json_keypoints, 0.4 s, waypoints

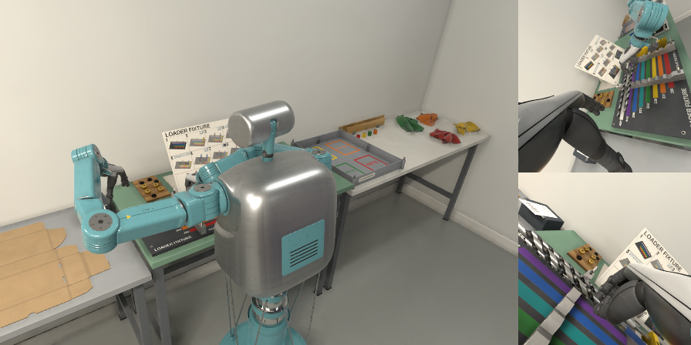R 458 106 82, 19 0 -98, 98 0 19, 6, tips 15 37 124, 24 58 125, 6 58 125. L 400 419 227, 0 0 -100, -71 71 0, 96, tips 15 12 123, 21 -106 124, 4 -106 125. Base. Camera -765 658 970, 69 -51 -50, -57 -82 5
{"right": {"points": [434.9, 106.1, 200.1, 445.2, 105.7, 79.8, 471.1, 105.8, 84.9], "thumb": [15.0, 36.6, 123.7], "index": [23.5, 57.9, 125.3], "middle": [6.1, 58.1, 124.6]}, "left": {"points": [400.0, 418.4, 347.4, 359.5, 459.7, 227.3, 441.3, 377.5, 227.5], "thumb": [15.2, 12.0, 123.1], "index": [21.2, -105.7, 124.2], "middle": [4.1, -106.2, 125.3]}, "base": [0.0, 0.0, 0.000]}

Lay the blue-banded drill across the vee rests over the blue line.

{"right": {"points": [434.3, 105.4, 197.9, 447.9, 105.4, 78.3, 467.6, 105.5, 82.2], "thumb": [17.2, 54.2, 116.9], "index": [22.5, 49.6, 122.3], "middle": [5.3, 50.1, 120.5]}, "left": {"points": [399.8, 418.6, 347.8, 359.4, 459.7, 227.7, 441.2, 377.5, 228.0]}}
